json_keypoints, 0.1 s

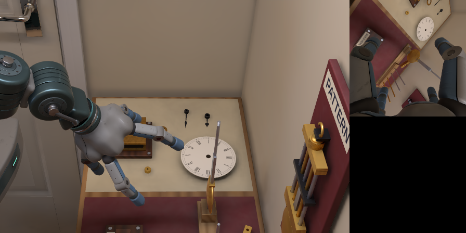R 484 37 995, 42 34 -84, 86 14 49, 158, tips 0 -89 158, 88 0 158, 0 88 158, -88 0 158. Camera 685 -618 1768, -14 70 -70, 97 22 3
{"arm": {"points": [433.1, -3.5, 1095.6, 407.4, 24.2, 951.0, 560.5, 49.6, 1038.4], "thumb": [0.0, -89.2, 157.7], "index": [87.9, 0.0, 157.9], "middle": [0.0, 87.9, 157.9], "ring": [-87.9, 0.0, 157.9]}}

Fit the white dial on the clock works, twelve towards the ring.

{"arm": {"points": [420.8, 50.1, 1072.5, 404.1, 51.0, 923.4, 538.2, 125.4, 1017.5], "thumb": [0.0, -89.7, 157.5], "index": [89.3, 0.0, 157.4], "middle": [0.0, 89.3, 157.4], "ring": [-89.3, 0.0, 157.4]}}
